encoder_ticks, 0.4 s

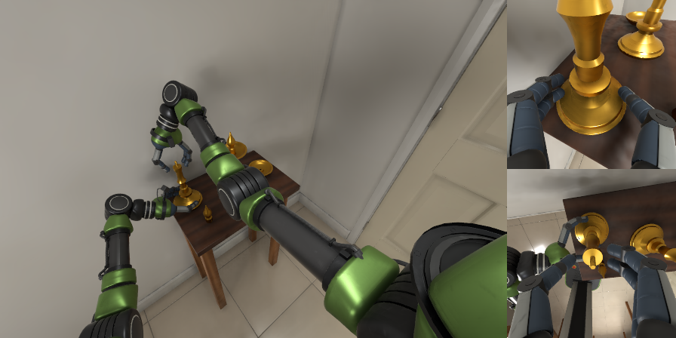R joints -15 68 49 43 -110 108, 726 24 996, 0 0 -100, 26 -96 0, 46, tips 0 -32 145, 12 31 147, -12 31 147. L joints 0 30 74 66 -98 24, 719 28 830, 59 -66 -46, -78 -62 -11, 79, tips 0 49 145, 12 -47 147, -12 -48 147. Torso joints 466. Base. Camera 112 -29 1478, 69 -26 -67, -36 -93 0
1877,2818,2608,2537,793,3272,46,0,-32,145,12,31,147,-12,31,147,2045,2384,2888,2797,934,2325,79,0,49,145,12,-47,147,-12,-48,147,466,0,0,2048

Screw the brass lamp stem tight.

1878,2812,2604,2534,801,3264,35,0,-27,145,12,25,147,-12,25,147,2045,2384,2882,2794,934,2323,76,0,47,146,12,-47,147,-12,-45,147,466,0,0,2048
